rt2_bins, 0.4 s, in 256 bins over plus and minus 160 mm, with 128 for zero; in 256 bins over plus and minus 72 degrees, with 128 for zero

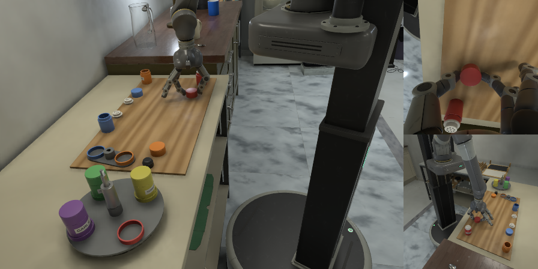R 498 -6 40, 0 0 -100, 81 58 0, 41, tips 0 -34 175, 30 108 169, 0 31 178, -30 111 169. Base. Camera -182 800 533, 52 -64 -56, -81 -58 -8

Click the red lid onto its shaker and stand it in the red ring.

0 137 100 164 128 128 128 210 128 127 129 128 121 132 128 129 128 128 128 128 128 128 128
